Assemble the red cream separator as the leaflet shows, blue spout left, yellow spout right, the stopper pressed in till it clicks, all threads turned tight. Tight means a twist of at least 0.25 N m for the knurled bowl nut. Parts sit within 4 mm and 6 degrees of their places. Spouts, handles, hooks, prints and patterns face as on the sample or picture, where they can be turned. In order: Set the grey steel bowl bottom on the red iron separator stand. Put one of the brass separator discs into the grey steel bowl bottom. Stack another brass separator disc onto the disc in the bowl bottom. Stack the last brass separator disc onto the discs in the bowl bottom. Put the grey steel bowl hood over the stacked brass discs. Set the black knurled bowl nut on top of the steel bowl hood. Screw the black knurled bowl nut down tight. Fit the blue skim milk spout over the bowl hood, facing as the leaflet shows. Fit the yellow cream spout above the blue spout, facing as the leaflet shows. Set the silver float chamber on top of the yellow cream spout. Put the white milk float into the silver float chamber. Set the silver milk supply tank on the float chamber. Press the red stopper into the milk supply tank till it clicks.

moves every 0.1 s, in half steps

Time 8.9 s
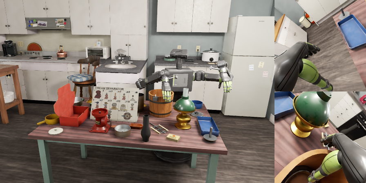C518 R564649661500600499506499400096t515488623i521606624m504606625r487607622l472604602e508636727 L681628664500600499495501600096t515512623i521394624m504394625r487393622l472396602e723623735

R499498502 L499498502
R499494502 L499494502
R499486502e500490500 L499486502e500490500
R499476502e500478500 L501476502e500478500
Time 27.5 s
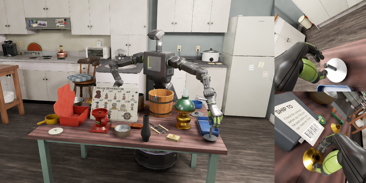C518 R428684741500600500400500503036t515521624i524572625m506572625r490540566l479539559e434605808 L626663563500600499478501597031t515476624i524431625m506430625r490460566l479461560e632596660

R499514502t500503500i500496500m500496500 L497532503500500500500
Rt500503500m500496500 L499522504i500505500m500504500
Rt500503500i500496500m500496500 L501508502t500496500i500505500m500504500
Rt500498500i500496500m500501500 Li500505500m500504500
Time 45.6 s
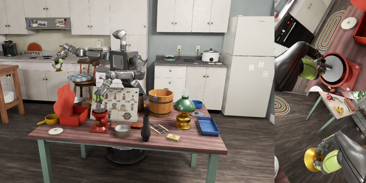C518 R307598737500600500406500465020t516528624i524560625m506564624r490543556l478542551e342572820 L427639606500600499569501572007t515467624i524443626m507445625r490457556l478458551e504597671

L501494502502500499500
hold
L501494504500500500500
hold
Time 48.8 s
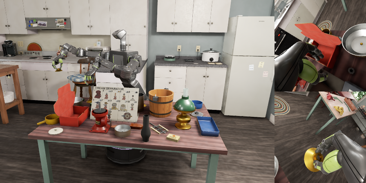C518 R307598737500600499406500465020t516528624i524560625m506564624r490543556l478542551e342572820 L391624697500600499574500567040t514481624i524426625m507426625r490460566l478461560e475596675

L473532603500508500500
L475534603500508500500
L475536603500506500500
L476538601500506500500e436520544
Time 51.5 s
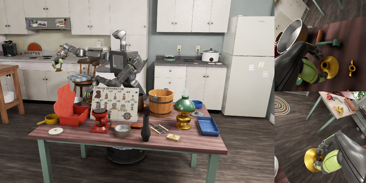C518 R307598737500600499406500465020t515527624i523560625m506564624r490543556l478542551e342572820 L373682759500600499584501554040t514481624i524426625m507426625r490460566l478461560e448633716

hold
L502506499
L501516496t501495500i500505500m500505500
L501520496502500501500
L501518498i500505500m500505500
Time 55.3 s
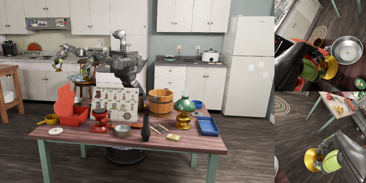C518 R307598737500600499406500465020t515527624i523560625m506564625r490543556l478542551e342572820 L380612710499600500577501563018t515472624i524436625m506440624r490457556l478458551e459578680

L522470398500494500500
Rt501511497i499492497m500496499 L526474399500494500500
L531476399500494500500
Rt501512497 L533484397500494500500
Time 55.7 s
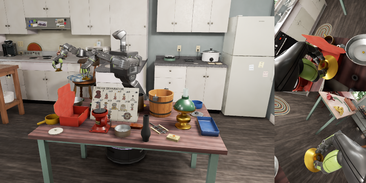C518 R307598737500600499406500465019t515527624i523560625m506564625r490543556l478542551e342572820 L385607687500600500574500567018t515472624i524436625m506440624r490457556l478458551e472576675

L537490398499494502500
L541494399499494502500
L544498402498494499500
L546502403498494499500t504487496i498510497
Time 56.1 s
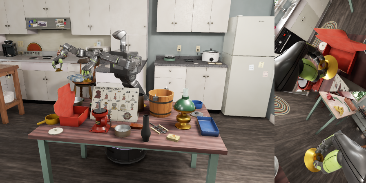C518 R307598737500600499406500465019t515528624i523560625m506564625r490543556l478542551e342572820 L392606668499600500572501570018t515472624i524436625m506440624r490457556l478458551e484578671

L548506403500492500500
L549512406500492500500
L553516409499494502500
L554518411499494502500e542508497
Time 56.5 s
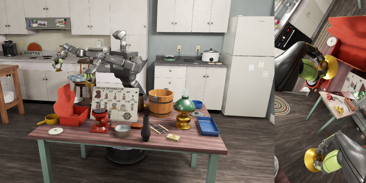C518 R307598737500600499406500465019t515528624i523560625m506564625r490543556l478542551e342572820 L404609644499600500568500574018t516472624i524436626m506441624r490457556l478458551e495581669

L556520412500494500500e538502498
L556522412498494499500
L555526414498494499500
L555522414500494500500
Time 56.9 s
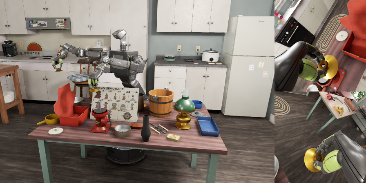C518 R307598737500600500406500465019t515528624i523560625m506564625r490543556l478542551e342572820 L416615625500600500564500576018t516472624i524436626m506441624r490457556l478458551e503583669

L553524415500494500500
L552528417498494501500
L544532431498494501500
L533534449
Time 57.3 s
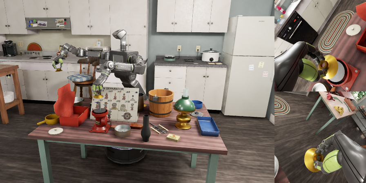C518 R307598737500600499406500465019t515528624i523560625m506564625r490543556l478542551e342572820 L425621609499600500561501579018t516472624i524436626m506441624r490457556l478458551e505586670

L518532474500498500500
L506528493500498500500t501487497m500502499
L501514502498498499500
hold
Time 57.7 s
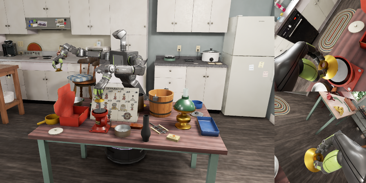C518 R307598737500600500406500465019t515528624i523560625m506564625r490543556l478542551e342572820 L428627605499600500560501580018t515472624i524436626m506440624r490457556l478458551e505588670

hold
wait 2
Rt502512498m500496499
L499496504
hold
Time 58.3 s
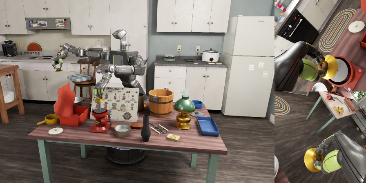C518 R307598737500600500406500465019t515528625i523560625m506564625r490543556l478542551e342572820 L428627605499600500560501580018t515472624i524436626m506440624r490457556l478458551e505588670

L499496504
hold
hold
L501502504498500499500
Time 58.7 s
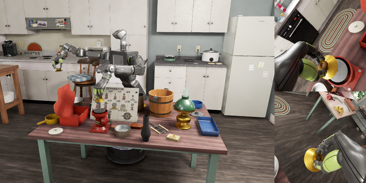C518 R307598737500600500406500465019t515528625i523560625m507564625r490543556l478542551e342572820 L427627605499600499560501580018t515472624i524436626m506440624r490457556l478458551e504588670

L501506504494500498500
L501512504490500497500
L501518504490500497500t504487497
L501530504e500506500
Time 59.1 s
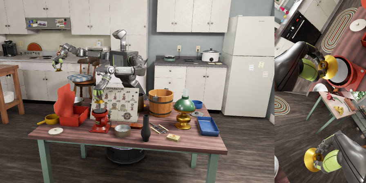C518 R307598737500600499406500465019t515528625i523560625m507564625r490543556l478542551e342572820 L427631606501600494560505580018t515472624i524436626m506440624r490457556l478458551e506589670

L501540502498500499500
L502544501
L501548502
L501546502
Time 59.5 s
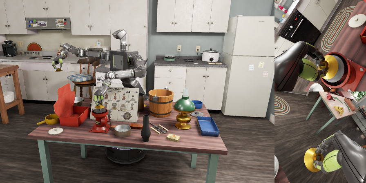C518 R307598737500600500406500465019t515528625i523560625m507564625r490543556l478542551e342572820 L427641606501600493560505580018t516472624i524436626m506440624r490457556l478458551e506592670

L501538502
L501528502
L501516502
L501506502
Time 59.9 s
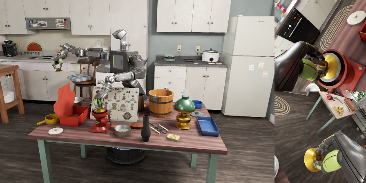C518 R307598737500600499406499465019t515528625i523560625m507564625r490543556l478542551e342572820 L427647606501600493560505580018t516472624i524436626m506440624r490457556l478458551e506595671

Lt502487496i498511497
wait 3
Lt501490498i499507498m500502500
L501498502500502500500t500497500i500502500m500501500
Lt500501500i500499500m500499500
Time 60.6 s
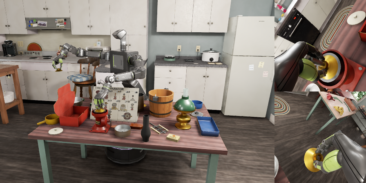C518 R307598737500600499406500465019t515528625i523560625m507564625r490543556l478542551e342572820 L427647606501600493561505579019t515473624i524436626m506440624r490457556l478458551e506595671

L501498502t500503500i500497500m500496500
L501496502t500505500i500495500m500494500
L501494502t500501500i500498500m500496500r500501502l500501501
L499484502500498500500t500506500i500493500m500491501r500501504l500500502
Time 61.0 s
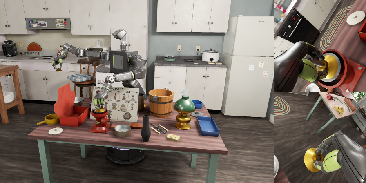C518 R307598737500600500406500465019t515528625i523560625m507564625r490543556l478542551e342572820 L427647606501600493561505579028t515476624i524432626m506435624r490457557l478458552e506595671

Rt502512496i499493498 L502470501500496500500t500517500i500483499m500480501l501502505
L509450496500492500500t500529500i500472499m500471501l500501503
L522436488502488501500t500528499i500469498m500467500r500500502l501502505
L542432470504484501500t500520498r500500502
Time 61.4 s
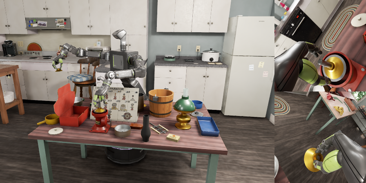C518 R307598737500600500406500465019t516528624i523560626m507564625r490543556l478542551e342572820 L428640605501600494557504582073t515498625i524409626m506411626r490458561l478460555e507592670

L564434458504480501500t500510498
L578438472504478501500r500500502l500500502e531468500
L586444497504478501500r500500502
L586452533502478501500
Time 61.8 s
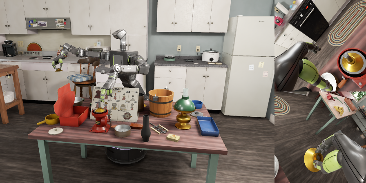C518 R307598737500600500406500465019t516528624i523560626m507564625r490543556l478542551e342572820 L443626598501600497544502590096t515512623i524394624m506394625r490458563l478461559e514586671

L581462560501478502500r500501501
Rm499495498 L573468574503480503500r500501501l501500500
L567474581504482501500
L555478576r500501501
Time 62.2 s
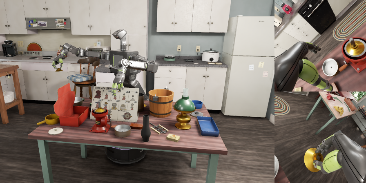C518 R307598737500600499406499465019t516528624i523560626m506564625r490543556l478542551e342572820 L461618613499600498528502596096t515512623i524394624m506394625r490459565l479461560e534584677

L546482565
Rt500509498i499494498m500497499 L533488547502500499500
L520492531
L508494515
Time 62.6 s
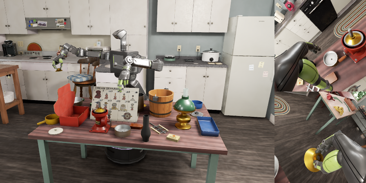C518 R307598737500600500406500465019t516528624i523560625m506564625r490543556l478542551e342572820 L469615623500600499527501596096t515512623i524394624m506394625r490460566l479461560e543582683

hold
L499498502
hold
hold
B500500501
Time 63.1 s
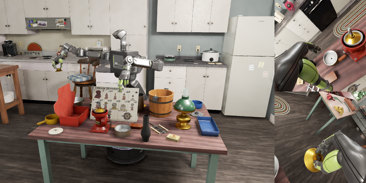C518 R307598737500600500406500465019t516528624i523560625m506564625r490543556l478542551e342572820 L470615624500600500527500596096t515512623i524394624m506394625r490460566l479461560e544582683

B500499507
B500498516
B501498527
B501497536
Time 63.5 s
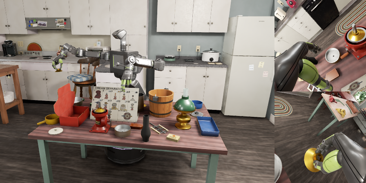C518 R309598731500600499408499461019t516528624i523560625m506564625r490543556l478542551e340572814 L477615624500600500522500597096t515512623i524394624m506394625r490460566l479461560e548582687

B501496544
B502495551
B502494559
B502494566
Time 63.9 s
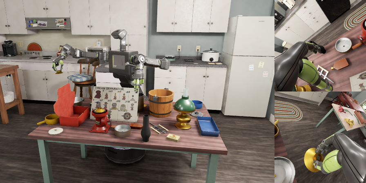C518 R319598708500600499415500447019t516528624i523560625m506564625r490543556l478542551e336572795 L501615629500600500507500600096t515512623i524394624m506394625r490460566l479461560e562582702

B502494570
Rt499509498 B502493575
B502493578
B503493579
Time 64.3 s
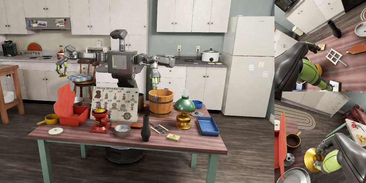C518 R339598678500600499429500429019t515527624i523560625m506564625r490543556l478542551e337572767 L534615642500600500484500599096t515512623i524394624m506394625r490460566l479461560e577582726

B503493580
B502492579
B502493579
B502493575
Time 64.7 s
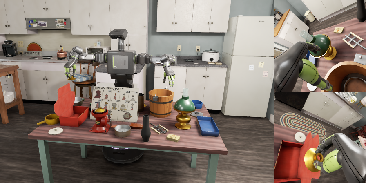C518 R368598652500600500448500414019t514527624i523560625m506564625r490543556l478542551e344572738 L566615664500600500461500592096t515512623i524394624m506394625r490460566l479461560e587582756

B502494570
B502494566
B502494561
B502495553
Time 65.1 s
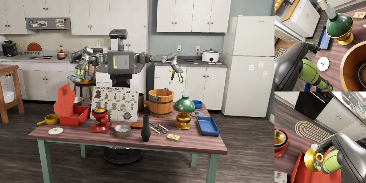C518 R396598636500600500467500406019t514527624i523560625m506564625r490543556l478542551e355572715 L588615688500600500443500582096t515512623i524394624m506394625r490460566l479461560e590582783

B501496544
B501497535
Rt502509498m500496498 B501497527
B500498518
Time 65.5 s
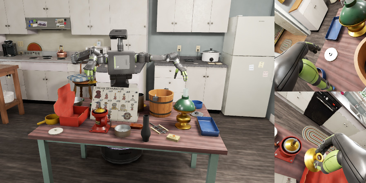C518 R413598630500600499478499403019t514527624i523560625m506564625r490543556l478542551e363572704 L598615703500600500434500575096t515512623i524394624m506394625r490460566l479461560e589582797

B500499508
hold
hold
hold
